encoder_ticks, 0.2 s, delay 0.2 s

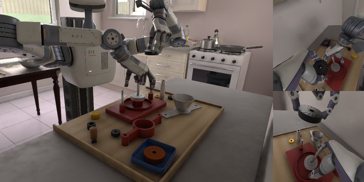R joints 118 44 -104 116 99 -48 43, 475 -37 962, -16 22 -96, 80 60 0, 90, tips 15 -6 125, 24 99 126, 6 99 125, -10 40 64, -22 39 59. L joints 107 40 -66 110 95 -83 55, 462 51 1099, -11 -23 -97, -90 43 0, 51, tips 15 -13 124, 24 -80 125, 6 -80 125, -10 -43 56, -22 -42 51. Torso joints 544. Base. Camera 1004 -589 1210, -66 67 -34, 70 71 3
3387,2547,862,3373,3173,1503,2535,90,15,-6,125,24,99,126,6,99,125,-10,40,64,-22,39,59,3266,2500,1297,3302,3131,1101,2678,51,15,-13,124,24,-80,125,6,-80,125,-10,-43,56,-22,-42,51,544,0,0,2048

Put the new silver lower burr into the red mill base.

3301,2578,920,3174,3349,1439,2207,90,15,-6,124,24,99,125,6,100,125,-10,40,66,-22,39,59,3281,2379,1247,3275,3072,1135,2769,37,17,-40,119,23,-67,123,6,-67,122,-10,-43,56,-22,-42,51,544,0,0,2048
